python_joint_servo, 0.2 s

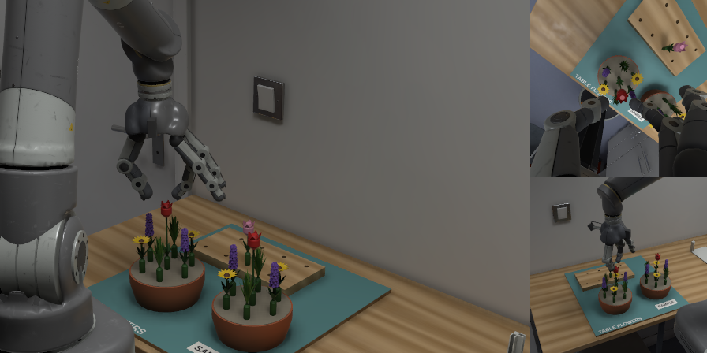R joints -42 14 -9 111 -18 65 61, 462 261 1125, 3 -3 -100, 71 -70 4, 34, tips 0 -29 175, 30 105 170, 0 29 177, -30 108 170. Torso joints 840. Base. Camera -396 -878 1724, 65 66 -37, 72 -69 3
arm.servo_j([-0.738, 0.244, -0.156, 1.932, -0.312, 1.127, 1.067])
arm.gripper.move(0.034)
arm.move_thumb(0.000, -0.029, 0.175)
arm.move_index(0.030, 0.105, 0.170)
arm.move_middle(0.000, 0.029, 0.177)
arm.move_ring(-0.030, 0.108, 0.170)
torso.move(0.840)
base.move(0.000, 0.000, 0.000)

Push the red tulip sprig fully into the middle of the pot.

arm.servo_j([-0.775, 0.171, -0.137, 1.971, -0.330, 1.178, 1.105])
arm.gripper.move(0.043)
arm.move_thumb(0.000, -0.035, 0.175)
arm.move_index(0.030, 0.118, 0.162)
arm.move_middle(0.000, 0.032, 0.178)
arm.move_ring(-0.030, 0.121, 0.160)
